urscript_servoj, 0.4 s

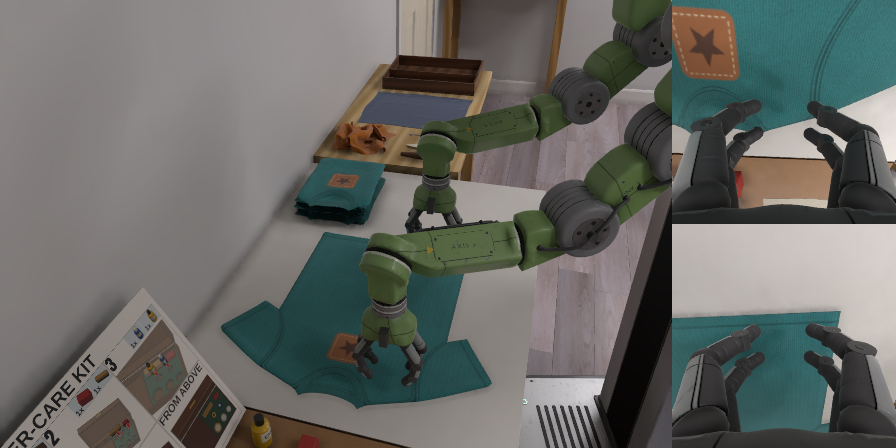R joints -13 -30 67 47 148 101 -2, 422 -120 54, 1 -1 -100, -96 28 -1, 49, tips 18 -33 147, 18 32 147, -18 32 147, -18 -32 147. L joints 10 9 25 56 35 -109 11, 529 277 55, 0 -1 -100, -97 23 0, 50, tips 18 33 147, 18 -33 147, -18 -33 147, -18 33 147. Torso joints 826. Base. Camera 538 1052 916, 8 -82 -57, -100 -6 -5
servoj([-0.2290, -0.5153, 1.1642, 0.8216, 2.5861, 1.7649, -0.0292]) # right
rq_move(155) # right
set_thumb([0.018, -0.033, 0.147]) # right
set_index([0.018, 0.032, 0.147]) # right
set_middle([-0.018, 0.032, 0.147]) # right
set_ring([-0.018, -0.032, 0.147]) # right
servoj([0.1782, 0.1554, 0.4376, 0.9689, 0.6162, -1.9030, 0.2005]) # left
rq_move(154) # left
set_thumb([0.018, 0.033, 0.147]) # left
set_index([0.018, -0.033, 0.147]) # left
set_middle([-0.018, -0.033, 0.147]) # left
set_ring([-0.018, 0.033, 0.147]) # left
set_torso([0.826])
set_base([0.000, 0.000, 0.0000])

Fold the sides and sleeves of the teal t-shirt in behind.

servoj([-0.2309, -0.5137, 1.1696, 0.7909, 2.6096, 1.7308, -0.0391]) # right
rq_move(154) # right
set_index([0.018, 0.033, 0.147]) # right
set_middle([-0.018, 0.033, 0.147]) # right
set_ring([-0.018, -0.033, 0.147]) # right
servoj([0.1808, 0.1566, 0.4196, 0.9708, 0.5936, -1.8685, 0.1548]) # left
rq_move(153) # left
set_torso([0.823])
